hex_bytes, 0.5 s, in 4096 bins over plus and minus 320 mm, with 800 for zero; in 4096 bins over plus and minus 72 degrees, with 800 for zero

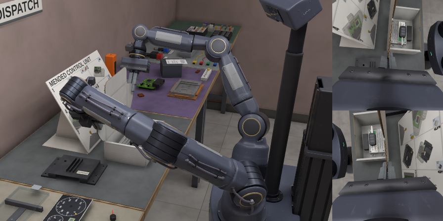R -117 610 1503, -13 87 -48, -96 0 28, 3. L -206 626 1204, 17 79 59, 96 0 -28, 3. Base. Camera 788, 1 42 91, 100 -3 0

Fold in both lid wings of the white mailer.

8007D37FF7908008C7FFF80A83180E87F801752FF2800800800
